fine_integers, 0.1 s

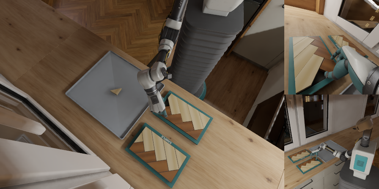R 596 -161 36, -1 40 -92, 92 35 14, 35, tips 15 10 125, 15 74 126, 6 45 63, -10 42 56, -22 41 51. Base. Camera 883 -207 851, -39 -11 -91, -24 97 -1
59599,-16080,3632,-15944,-23832,-4857,3477,1484,1013,12457,1502,7437,12554,649,4542,6262,-1037,4215,5627,-2185,4136,5084,0,0,0

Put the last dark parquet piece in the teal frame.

60019,-16008,3684,-15940,-23830,-4860,5216,1483,48,12458,1499,9060,12560,648,4392,6862,-1037,4165,5977,-2185,4086,5384,-1,16,0
